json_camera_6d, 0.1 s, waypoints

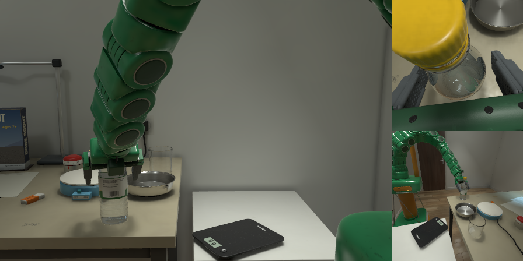R -193 102 835, -23 58 78, 95 -5 31, 94. Camera 344, 0 -99 -16
{"arm": {"position": [-0.193, 0.102, 0.835], "rotation": [-0.221, -0.816, 0.535, 0.948, -0.050, 0.315], "gripper": 0.094}}

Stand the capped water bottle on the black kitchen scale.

{"arm": {"position": [-0.193, 0.102, 0.835], "rotation": [-0.215, -0.815, 0.538, 0.950, -0.046, 0.309], "gripper": 0.054}}
